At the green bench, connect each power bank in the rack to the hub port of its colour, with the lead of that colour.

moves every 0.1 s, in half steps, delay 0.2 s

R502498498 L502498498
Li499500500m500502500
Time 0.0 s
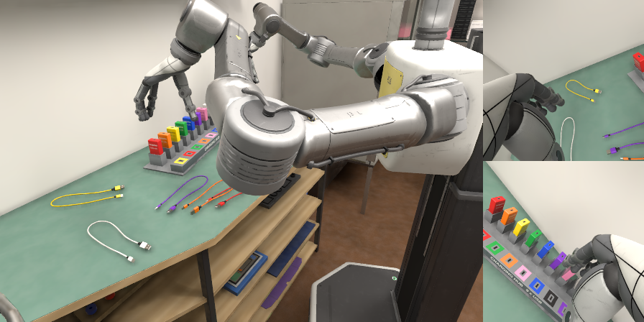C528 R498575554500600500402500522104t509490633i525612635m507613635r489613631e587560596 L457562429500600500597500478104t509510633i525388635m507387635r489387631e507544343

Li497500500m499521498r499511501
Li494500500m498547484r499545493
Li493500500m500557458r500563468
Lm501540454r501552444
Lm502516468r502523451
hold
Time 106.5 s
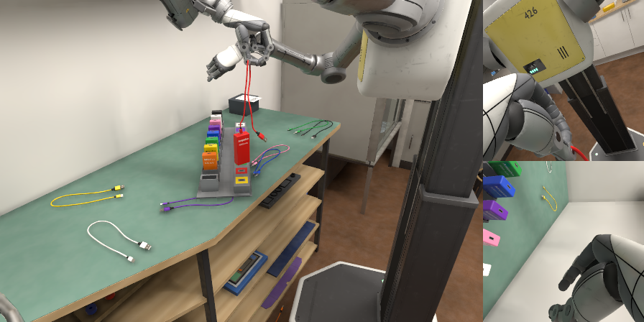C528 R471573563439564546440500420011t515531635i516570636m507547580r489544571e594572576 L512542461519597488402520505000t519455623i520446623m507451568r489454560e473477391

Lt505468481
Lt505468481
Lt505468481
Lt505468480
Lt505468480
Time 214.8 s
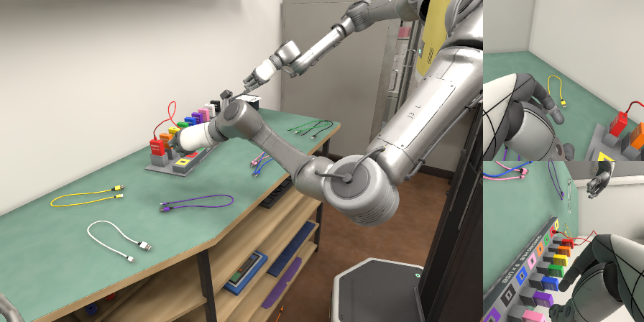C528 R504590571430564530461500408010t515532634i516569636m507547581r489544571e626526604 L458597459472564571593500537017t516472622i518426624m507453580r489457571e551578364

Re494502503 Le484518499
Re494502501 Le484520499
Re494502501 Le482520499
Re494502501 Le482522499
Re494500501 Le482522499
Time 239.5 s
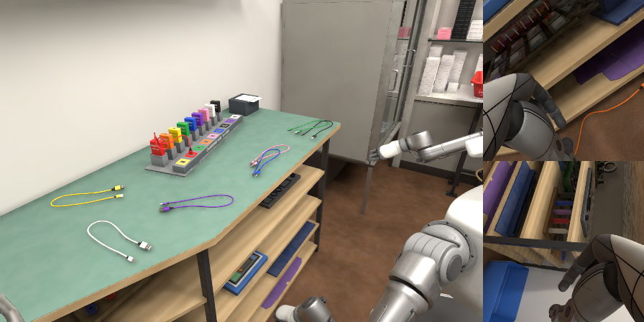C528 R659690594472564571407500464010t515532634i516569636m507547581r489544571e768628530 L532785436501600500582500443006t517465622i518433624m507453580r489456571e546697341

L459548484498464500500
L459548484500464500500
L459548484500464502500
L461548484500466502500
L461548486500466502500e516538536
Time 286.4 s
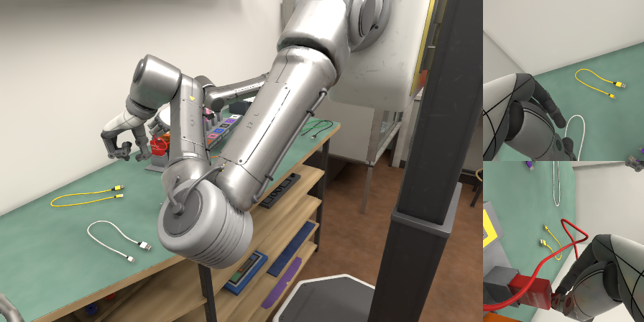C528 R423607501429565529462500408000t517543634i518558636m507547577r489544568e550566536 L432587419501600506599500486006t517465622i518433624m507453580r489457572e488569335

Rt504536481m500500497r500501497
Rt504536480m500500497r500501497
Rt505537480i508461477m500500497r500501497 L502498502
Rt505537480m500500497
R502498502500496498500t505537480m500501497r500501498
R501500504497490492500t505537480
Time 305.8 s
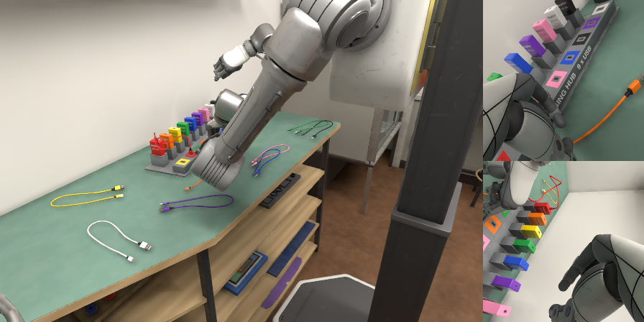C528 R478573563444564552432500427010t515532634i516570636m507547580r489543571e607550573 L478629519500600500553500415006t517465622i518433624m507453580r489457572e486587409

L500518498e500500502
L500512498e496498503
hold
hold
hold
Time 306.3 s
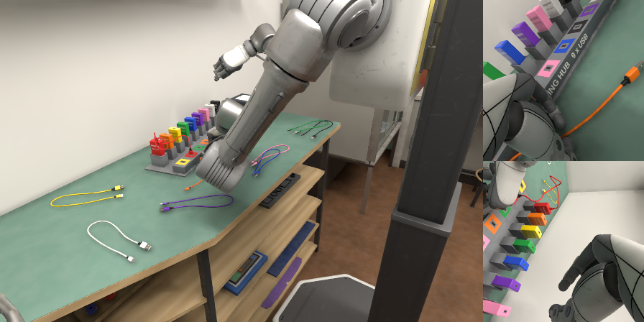C528 R478573563444564552432500427010t515532634i516570636m507547580r489543571e607550574 L478637519500600500555500416006t517465622i518433623m507453580r489457572e488588409

Lt500498500i500501501
Lt501495500i501504501
Lt501495500
Lt501495500i500505500
Lt501495500i500505500
Lt501495500i500505500
Lt501495500i501505500
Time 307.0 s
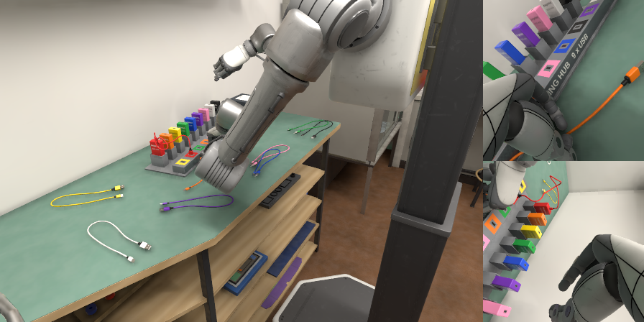C528 R478573563444564552432500427010t515532634i516570636m507547580r489543571e607550574 L478637519500600500555500416000t518460622i519437624m507453580r489457572e487588409

Li501505500
Lt501493497i501507497m500500499r500500499
L502492498t502482491i503517490m500500497r500500497
L502482498t504471483i506526481m500500496
L500466498t504468481i506528478r500500497
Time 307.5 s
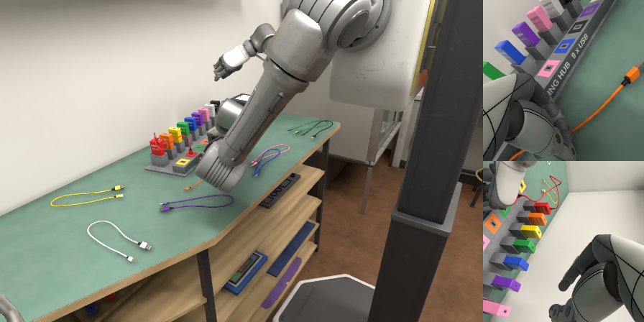C528 R478573563444564552432500427010t515532634i516570636m507547580r489543571e607550574 L478637519500600500555500416000t519455623i520442624m507453580r489457572e487588409

L499454496t504469481m500500497r500500497
L501450496t504469480m500500497r500500497
L502452498t504469480m500500497r500500497
L500462498t505469480i507529477m500500497r500499497
L500476498t505469480m500500497r500499497
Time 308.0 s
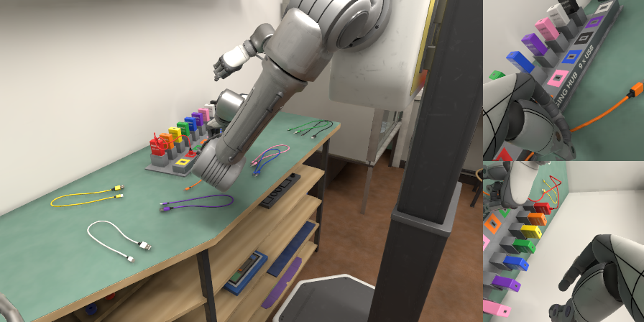C528 R478573563444564552432500427010t515532634i516570636m507547580r489543571e607550574 L478628518500600500555500417000t519454623i520442624m507453575r489457567e485587409

L500488498t505469480m500500497r500499497
Lt505469480m500500497r500499497
Lt505469480m500499497
Lt505469480r500499499
Lt505469480m500499499r500498499
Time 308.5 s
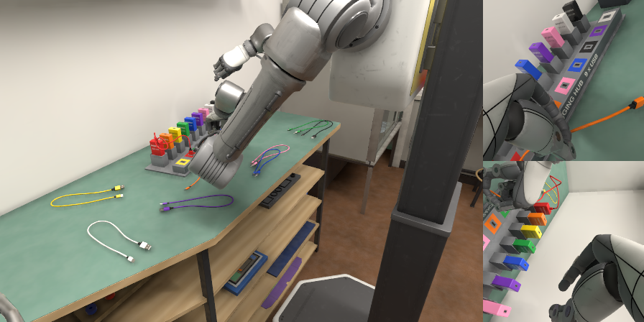C528 R478573563444564552432500427010t515532634i516570636m507547580r489543571e607550574 L478622519500600500555500416000t519454623i520443624m507453570r489455562e484586410

Lt505469480
L502494498t505469480
L502488498502498500500t505469480
L500480498t505469480
L500470498502498498500t505469480e489490506
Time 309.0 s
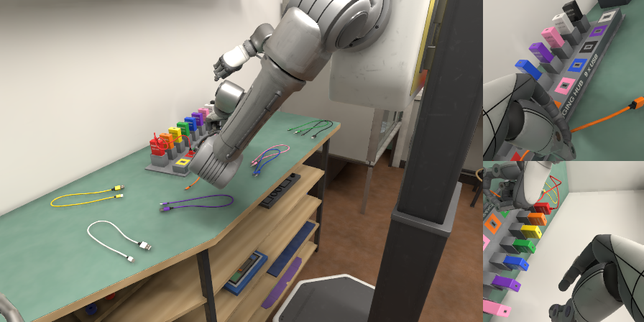C528 R478573563444564552432500427010t515532634i516570636m507547580r489543571e607550574 L478622519500600500555500416000t519454623i520443624m507452568r489453560e484586410

L502458500504496497500t505469480e487488508
L504446499504496497500t505469480
L504436499503496495500t505469480
L502422502505494493500t505469480
L502412502507492495500t505469480
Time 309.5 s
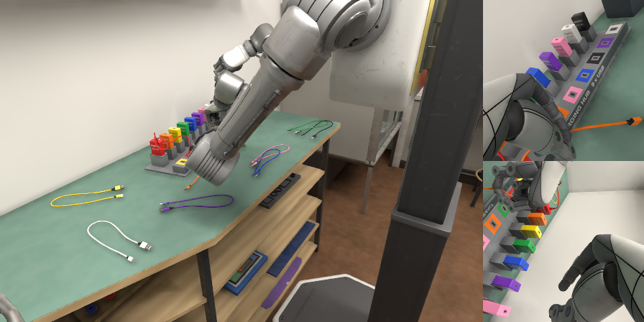C528 R478573563444564552432500427010t515532634i516570636m507547580r489543571e607550573 L478613519502600503558501418000t519454623i520443624m507452568r489453560e482584411

L504404501507492495500t505469480
L504398501507492493500t505469480e481474533
L504396501507492493500t505469480e480470538
L505396503507492493500t505469480e485470543
L505396503507492493500t505469480e485468547
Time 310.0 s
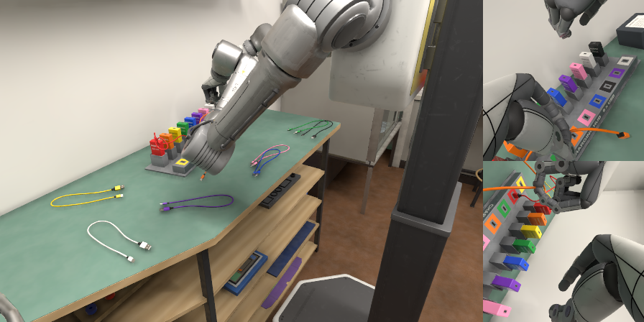C528 R478573563444564552432500427010t515532634i516570636m507547580r489543571e607550573 L479588520507599509563503423000t519454623i520443624m507452568r489453560e479579418

L504398501507492493500t505469480
L504400501507492493500t505469480e477454544
L498400502507492493500t505469480e461440535
L490406500509492492500t505469480e455434524
L480414499509490492500t505469480e447428509
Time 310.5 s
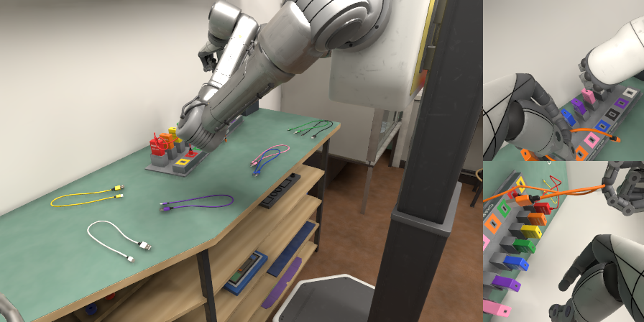C528 R478573563444564552432500427010t515532634i516570636m507547580r489543571e607550574 L480560522513598518569503428000t519454623i520443624m507452568r489453560e474570430

L468422501509490492500t505469480e442424493
R499498492 L458428501511490490500t505469480e442424481
R493498483500498500500 L445436501513488490500t505469480e456442479
R483498468500496500500 L435446499513488490500t505469480e473466482
R472500452500494500500 L426458494513488490500t505469480
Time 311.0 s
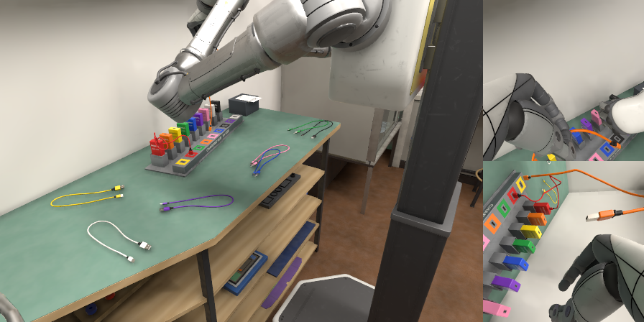C528 R478573563444564552432500427010t515532634i516570636m507547580r489543571e607550573 L475539524518595526575504434000t519454623i520443624m507452568r489453560e460550431

R463504437500492500500 L419470487513488490500t505469480
R455502422500490500500 L413480478513488490500t505469480
R451502413500490500500 L412486472513488492500t505469480
R449502411500490500500 L420490469511488492500t505469480
R449504411500488500500 L430496469509490492500t505469480
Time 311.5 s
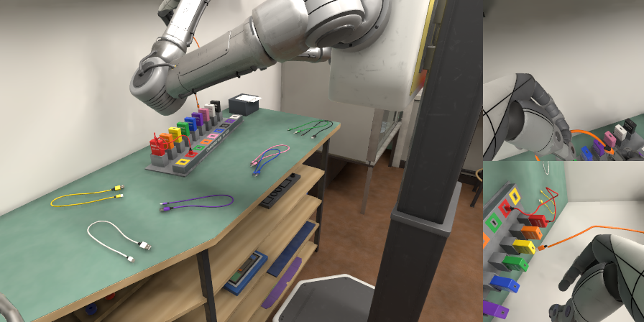C528 R471574551441564549436500423010t515532634i516570636m507547580r489543571e595554570 L455527523524589538582502444000t519454623i520443624m507452568r489453560e454545425

R449502413500488502500 L442498469507492495500t505469480
R452504415500490502500 L454500469508492497500t505469480
R451504413500490500500 L463502470506494497500t505469480
R454502416500488500500 L471502474504496497500t505469480
R459502426500490500500 L481502481t505469480
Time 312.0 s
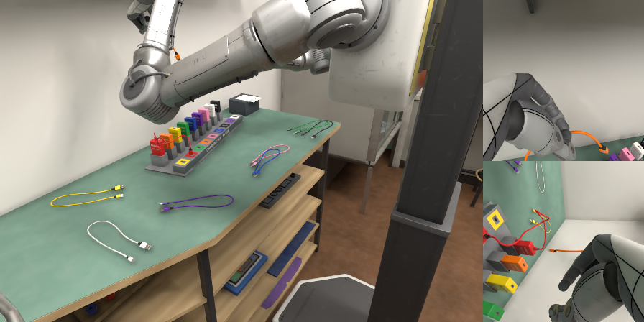C528 R454576524436564542445500416010t515532634i516570636m507547580r489543571e576560561 L434526515526583549588500452000t519454623i520443624m507452568r489453560e452547416

R468502440498492502500 L490500489t505469480
R479502459498494502500 L499498496t505469480
R488498478500496500500 L504498499500498500500t505469480
Lt505469480
R502498498 Lt505469480
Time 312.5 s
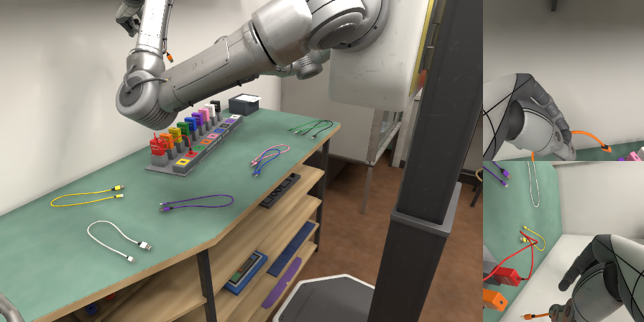C528 R443577506433564537452500412010t515532634i516570636m507547580r489543571e562561552 L428527511527582551589500454000t519454623i520443624m507452568r489453560e452548412

Lt505469480
Lt505469480
Lt505469480
Lt505469480
R507498503 L506498501t505469480
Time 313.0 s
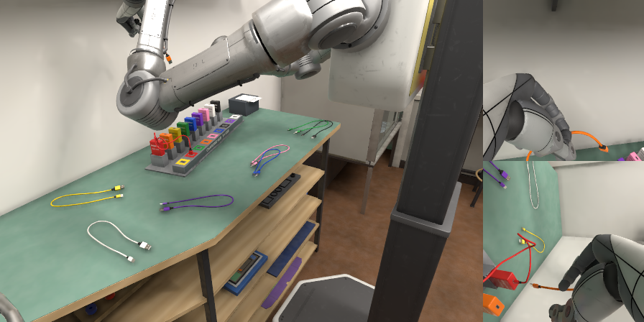C528 R442577505433564536453500412010t515532634i516570636m507547580r489543571e560561552 L429527511526582551589500454000t519454623i520443624m507452568r489453560e452548412

Lt505469480
Lt505469480
Lt505469480
Lt505469480
Lt505469480
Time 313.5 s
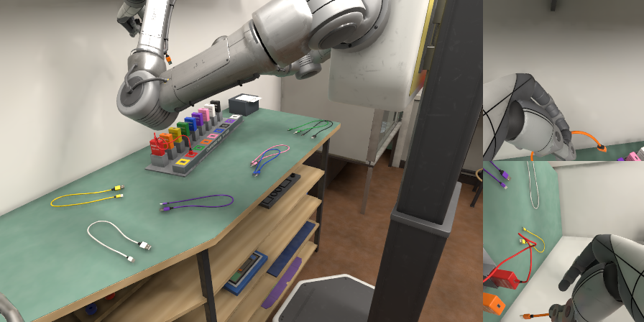C528 R443577505433564536453500412010t515532634i516570636m507547580r489543571e561561552 L429527511526582551589500454000t519454623i520443624m507452568r489453560e452548412

Lt505469480
Lt505469480
Lt505469480
Lt505469480
Lt505469480
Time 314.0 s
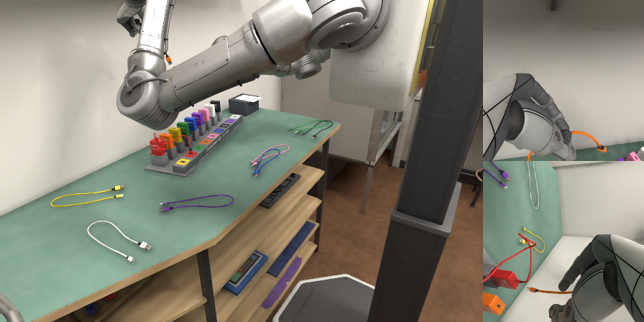C528 R443577505433564536453500412010t515532634i516570636m507547580r489543571e561561552 L429527511526582551589500454000t519454623i520443624m507452568r489453560e452548412

Lt505469480
Lt505469480
Lt505469480
Lt505469480
Lt505469480
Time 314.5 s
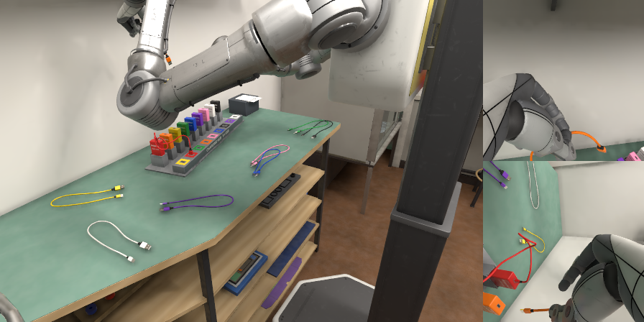C528 R443577505433564536453500412010t515532634i516570636m507547580r489543571e561561552 L429527511526582551589500454000t519454623i520443624m507452568r489453560e452548412

Lt505469480
Lt505469480
Lt505469480
Lt505469480
Lt505469480
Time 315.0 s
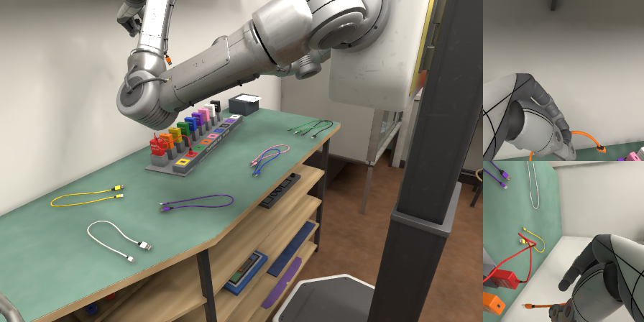C528 R443577505433564536453500412010t515532634i516570636m507547580r489543571e561561552 L429527511526582551589500454000t519454623i520443624m507452568r489453560e452548412

Lt505469480
Lt505469480
Lt505469480
Lt505469480
Lt505469480
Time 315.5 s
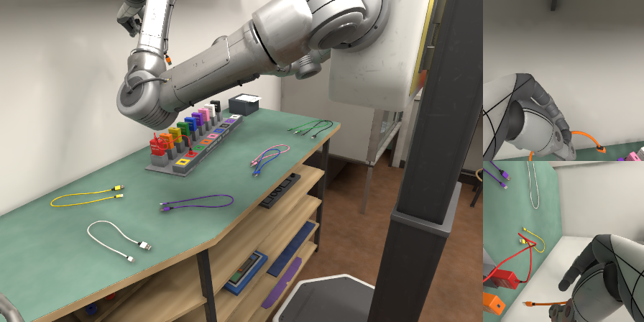C528 R443577505433564536453500412010t515532634i516570636m507547580r489543571e561561552 L429527511526582551589500454000t519454623i520443624m507452568r489453560e452548412

Re501522482 Lt505469480
Re504554453 Lt505469480
Re505570432 Lt505469480
Re503572420 Lt505469480
Re500566411 Lt505469480
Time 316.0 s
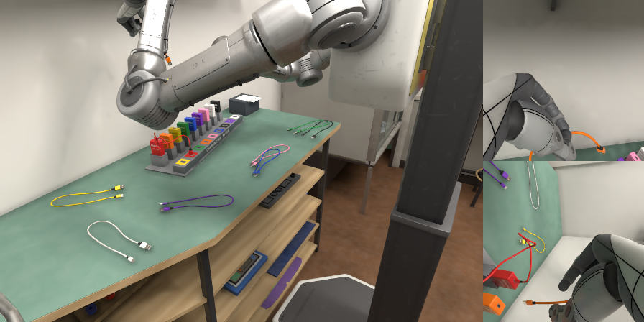C528 R443577505433564536453500412010t515532634i516570636m507547580r489543571e562566547 L429527511526582551589500454000t519454623i520443624m507452568r489453560e452548412

R502498500e496558403 Lt505469480
Re491550396 Lt505469480
Re487540397 Lt505469480
Re491522433 Lt505469480
Lt505469480
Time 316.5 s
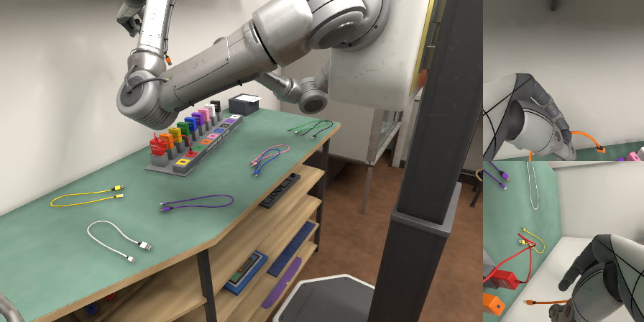C528 R443577505432565536453500412010t515532634i516570636m507547580r489543571e561584523 L429527511526582551589500454000t519454623i520443624m507452568r489453560e452548412

Lt505469480
Lt505469480
Lt505469480
Lt505469480
Lt505469480
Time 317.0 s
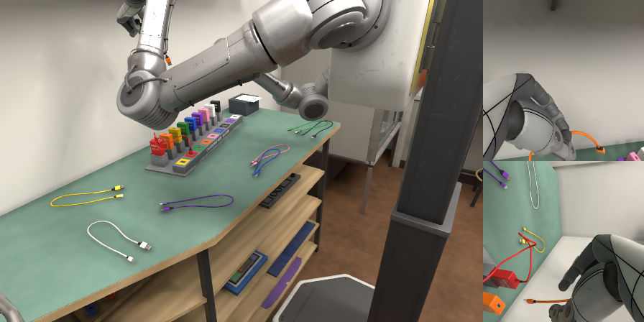C528 R443577505433564536453500412010t515532634i516570636m507547580r489543571e560586514 L429527511526582551589500454000t519454623i520443624m507452568r489453560e452548412

Lt505469480
Lt505469480
Lt505469480
Lt505469480
R502502500500500502500 Lt505469480
R500512500503500506500e508504509 Lt505469480
R496526501508500511500e517504519 Lt505469480
R490542502513498516500e527504530 Lt505469480
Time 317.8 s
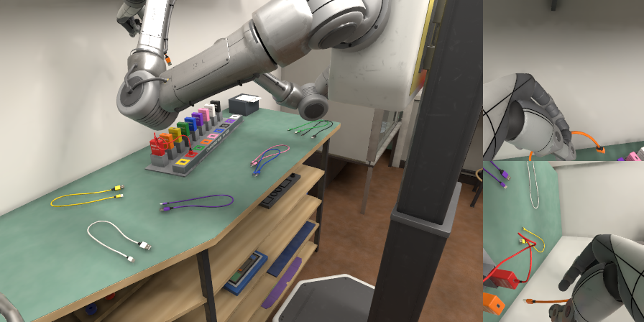C528 R443577505432564537453500412010t515532634i516570636m507547580r489543571e561587514 L429527511526582551589500454000t519454623i520443624m507452568r489453560e452548412

R484552503515498520500e530502536 Lt505469480
R481550505515498520500e521498531 L504498501t505469480
R477540508512498514500e507492527 Lt505469480
R475526510506498509500e491482530 Lt505469480
R478514514e484478529 Lt505469480
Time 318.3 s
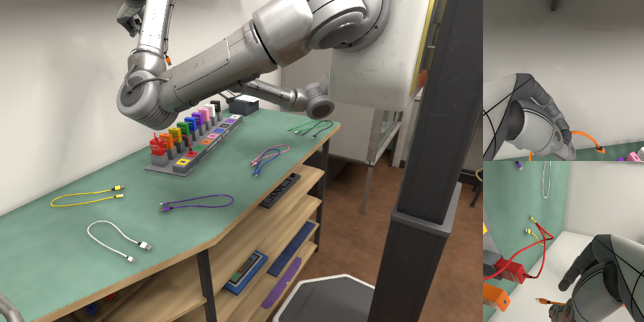C528 R438588506424549543453504412010t515532634i516570636m507547580r489543571e567588521 L429527511526582551589500454000t519454623i520443624m507452568r489453560e452548412

R486504510500498502500 Lt505469480
R491500506 Lt505469480
R498498502 Lt505469480
Lt505469480
Lt505469480
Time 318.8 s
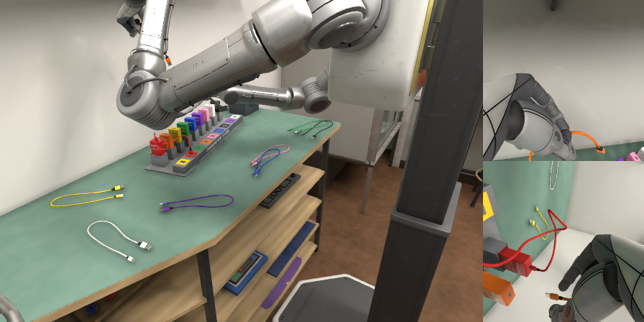C528 R432592509422545543454505411010t515532634i516570636m507547580r489543571e565584526 L429527511526582551589500454000t519454623i520443624m507452568r489453560e452548412

Lt505469480
R500500500 Lt505469480
R492504501500500498500 Lt505469480
R490504502 Lt505469480
Lt505469480
Lt505469480
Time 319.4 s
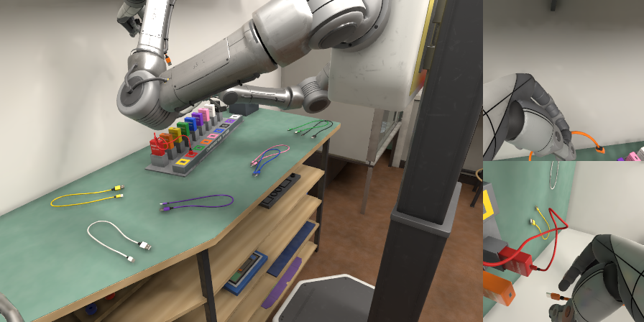C528 R432593509422545543454505411010t515532634i516570636m507547580r489543571e564584526 L429527511526582551589500454000t519454623i520443624m507452568r489453560e452548412

Ri500498500 Lt505469480
Rt501503500i501495500 Lt505469480
R502498500t501504500i501494500 Lt505469480
Ri501494500 Lt505469480
Rt500503500i500494500 Lt505469480
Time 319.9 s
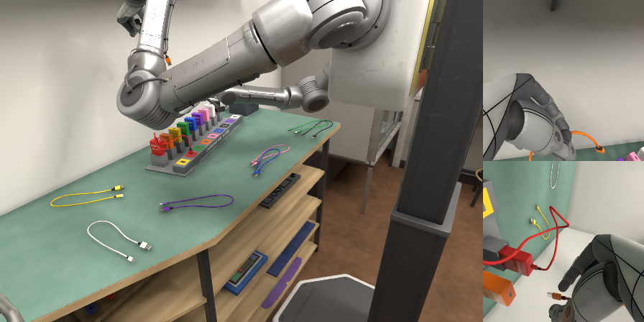C528 R430593509422546543454505411009t516532634i517568636m507547580r489543571e564583526 L429527511526582551589500454000t519454623i520443624m507452568r489453560e452548412

Rt500503501i500494500 Lt505469480
Rt501503501i501494500 Lt505469480
Rt501504500i501495499 Lt505469480
Rt501506499 Lt505469480
R502500502499500496500t501507498i501494498 L498502500t505469480
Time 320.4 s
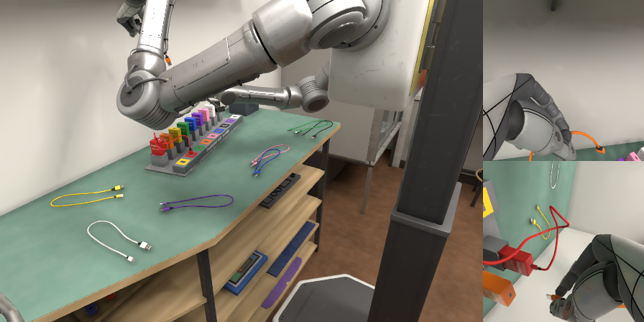C528 R430593509422546543454505411000t516537635i517559636m507547580r489543571e563583526 L429527511526582551589500454000t519454623i520443624m507452568r489453560e452548412

R501502504497500492500t502521492i503479491m500500498r500500498 L490508504t505469480
R499506506492498487500t504533485i507466482m500500496r500500497 L491514506t505469480
R497510509489496480500t505537481i507461477r500500497e474460539 L495516509t505469480
R496512513486496474500t505537481m500500497r500500497e465448546 L500516510t505469480
R496514515483496468500t505537480m500500497r500500497 L500518512t505469480
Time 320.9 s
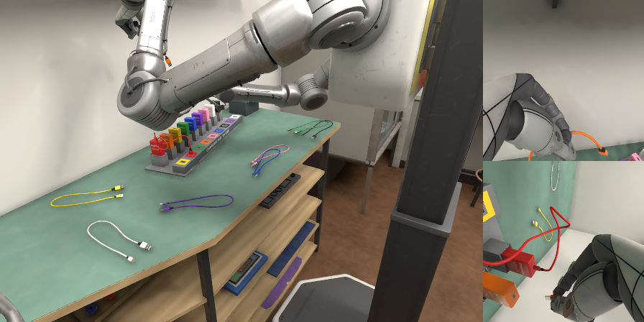C528 R430595510425552541455505411000t517541634i520556636m507547578r489543569e562581528 L427529512526582551589500454000t519454623i520443624m507452568r489453560e452549412

R494516515480496467500t505537480m500500497r500500497 L500522512t505469480
R494516515480494467500t505536481m500500497r500501497 L498520511t505469480
R496514513483494470500t504536481m500500497r500501497 L500518510t505469480
R496510511486496474500t504536481m500500497r500501497 L499514508t505469480
R497508509489498482500t504536481m500500497r500501497 L501510506t505469480
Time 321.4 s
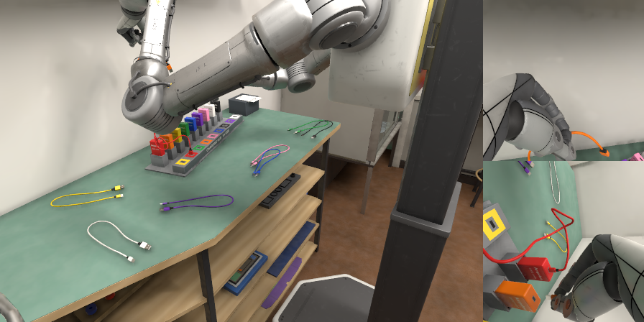C528 R428600513440574530459503409000t517542634i518556636m507547573r489544565e552567538 L426534515527582551589499454000t519454623i520443624m507452568r489453560e454552412

R501504504492498489500t504536481m500501497 L503506504t505469480
R502500502497500492500t504536481r500501499 Lt505469480
Rt504536481m500502499r500501499 Lt505469480
R504498499500500500500t504536481i508461476 Lt505469480
Rt504536481 Lt505469480
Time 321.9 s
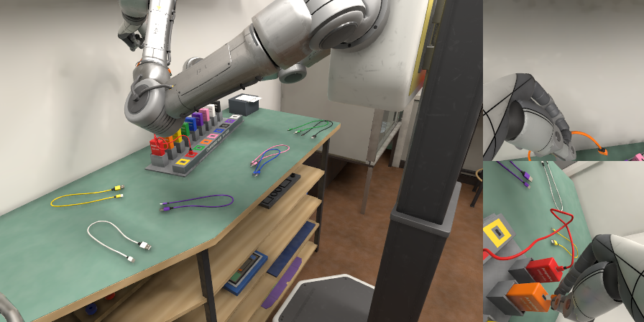C528 R428604515454587519462500408000t517542634i518556636m507548568r489545561e545560538 L425537517526582551589500454000t519454623i520443624m507452568r489453560e455553413

Rt504536481 Lt505469480
Rt504536481 Lt505469480
R502498502496498501500t504536481 L502500500t505469480
R502502502488498502500t504536481 Lt505469480
R502504502482498503500t504536481 L502502500t505469480
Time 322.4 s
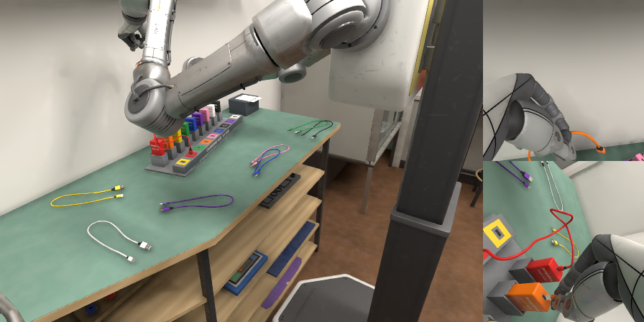C528 R428604515454587519462500408000t517542634i518556636m507549568r489546560e545560538 L425537517526582551589500454000t519454623i520443624m507452568r489453560e455553413

R504506501480496503500t504536481 L504504499t505469480
R502504502484496503500t504536481 L504504499t505469480
R500502502492498501500t504536481 L502502500t505469480
R498500500t504536481 L498500500t505469480
R498500500t504536481 Lt505469480
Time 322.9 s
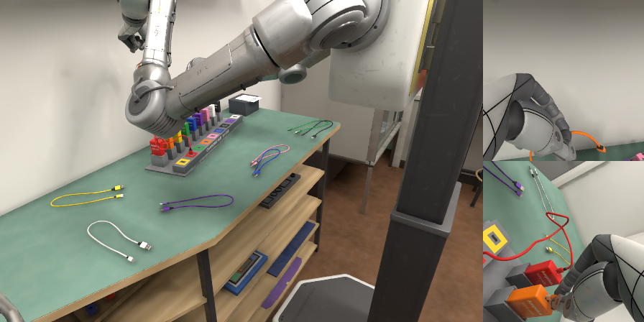C528 R427605515452587506465486407000t517542634i518556636m507549568r489546560e546560538 L425539517526582551589500454000t519454623i520443624m507452568r489453560e455554413

R498500500t504536481 L500498500t505469480
R498498500t504536481 L500498502t505469480
R498500500500500502500t504536481 L500498502t505469480
R500500500504498510500t504536481 Lt505469480
R504500499507496515500t504536481 L502498500t505469480
